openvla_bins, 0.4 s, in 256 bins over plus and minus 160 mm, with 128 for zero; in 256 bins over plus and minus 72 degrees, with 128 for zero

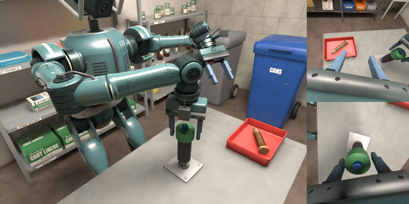R 98 97 607, 4 87 49, 95 11 -28, 69. L 247 -83 702, 33 91 -25, -91 24 -32, 60. Base. Camera 537, -4 -87 -50

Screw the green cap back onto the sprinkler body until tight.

128 128 128 125 60 89 161 128 128 128 128 128 128 140 128 128 128
